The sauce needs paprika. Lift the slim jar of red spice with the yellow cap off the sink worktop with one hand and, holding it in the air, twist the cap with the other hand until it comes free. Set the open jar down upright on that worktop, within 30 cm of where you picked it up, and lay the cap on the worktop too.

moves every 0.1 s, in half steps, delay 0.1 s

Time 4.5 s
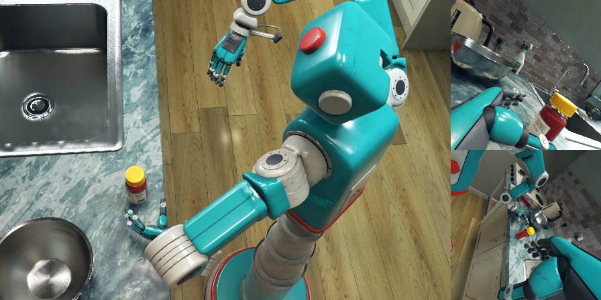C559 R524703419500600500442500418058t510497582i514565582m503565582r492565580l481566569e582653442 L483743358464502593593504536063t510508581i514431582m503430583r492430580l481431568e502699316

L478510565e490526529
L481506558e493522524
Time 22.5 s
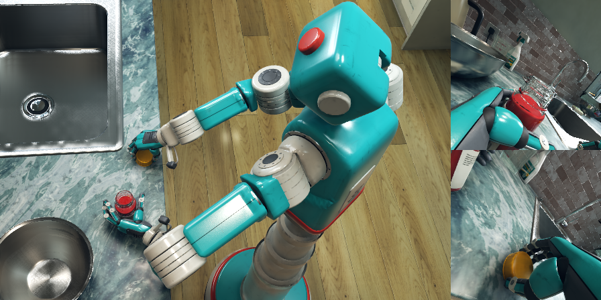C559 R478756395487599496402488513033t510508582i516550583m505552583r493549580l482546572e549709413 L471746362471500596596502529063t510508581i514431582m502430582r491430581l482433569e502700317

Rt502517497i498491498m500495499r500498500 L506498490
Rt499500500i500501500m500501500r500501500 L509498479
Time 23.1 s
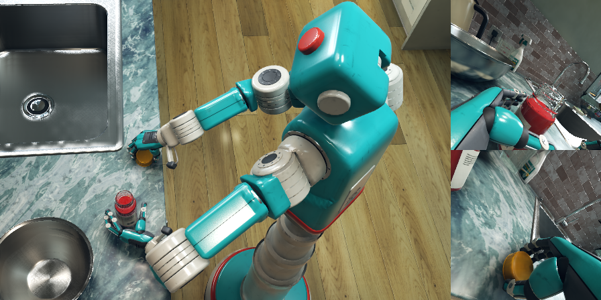C559 R478756395487599496402488513040t510505582i516553583m505555583r494552580l482549572e549709413 L473746355471500596596502529063t510508581i514432583m502430582r491430580l482433569e503699314

R517458502t500491500i498511500m498509500r499513500 L520488446
R527440502t500498500m498502499 L516488453
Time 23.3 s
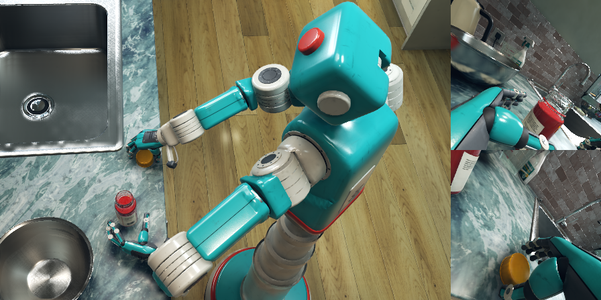C559 R478755395487599496402487513058t510496582i516562583m505564583r493559581l482559572e549708415 L475745349471500596596502529063t510508581i514432583m502430582r491430580l482433569e505697312

R535436502t500502501r499502500 L513488466
R537444501r499500500 L509490477
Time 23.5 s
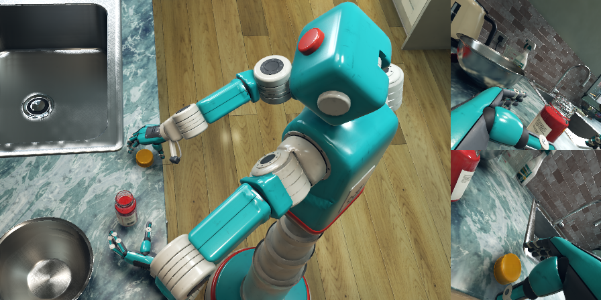C559 R481749395487599496402487513063t510493581i515567583m503567583r493567581l482564570e550705420 L477744344471500596596502529063t510508581i514432583m502430582r491430580l482433569e506696311

R529464501 L507492488
R515484501t500501500
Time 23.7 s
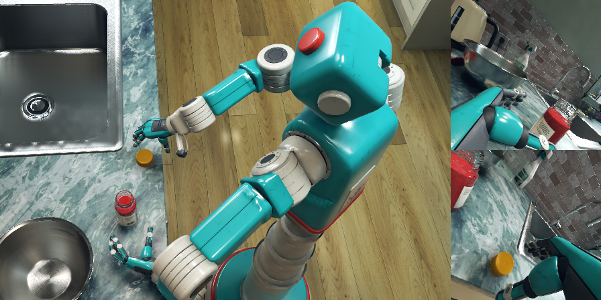C559 R483744396487599496402487513063t510494582i514567583m503566583r492567581l482565569e551703425 L477743342471500596596502529063t510508581i514432583m502430582r491430580l482433569e506695310

hold
hold
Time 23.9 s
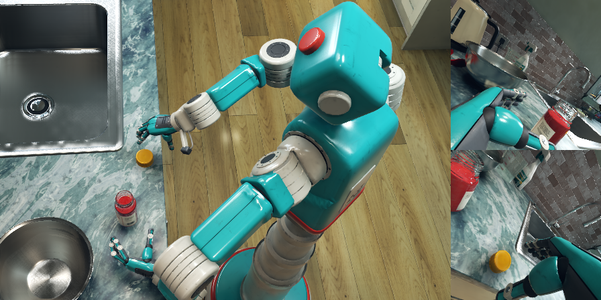C559 R486741396487599496402487514062t510495582i514567583m503566582r492567581l482565569e552702427 L478742341471500596596502529063t510508581i514432583m502430582r491430580l482433569e507694309

hold
hold
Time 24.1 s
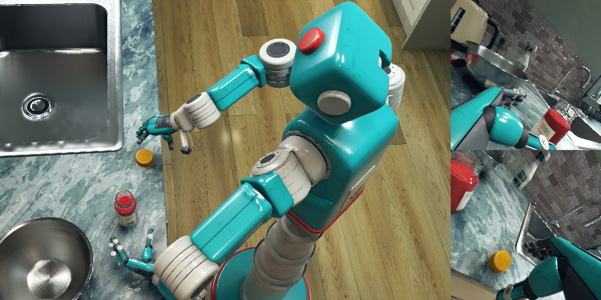C559 R485741396487599496402487513062t510495582i514567583m503566582r492567581l482565569e552702427 L478742341471500596596502529063t510508581i514432583m502430582r491430580l482433569e507694309

hold
R504498499
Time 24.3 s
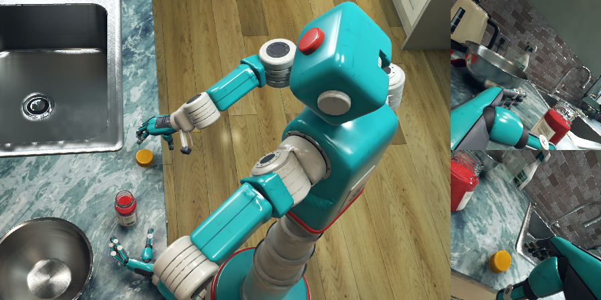C559 R486741396487599496402487513062t510495582i514567583m503566582r492567581l482565569e552702427 L478742341471500596596502529063t510508581i514432583m502430582r491430580l482433569e507694309

hold
hold
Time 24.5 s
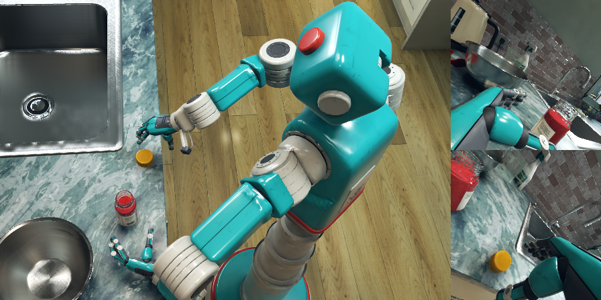C559 R486741396487599496402487513062t510495582i514567583m503566582r492567581l482565569e552702427 L478742341471500596596502529063t510508581i514432583m502430582r491430580l482433569e507694309

hold
hold
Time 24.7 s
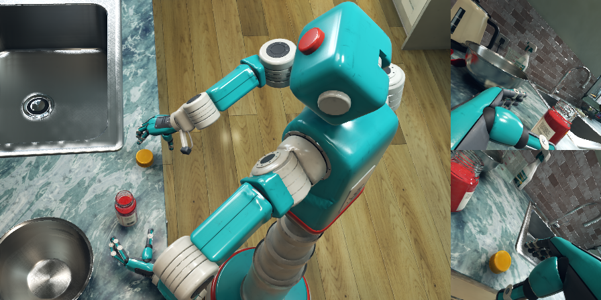C559 R485741396487599496402487513062t510495582i514567583m503566582r492567581l482565569e552702426 L478742341471500596596502529063t510508581i514432583m502430582r491430580l482433569e507694309

done
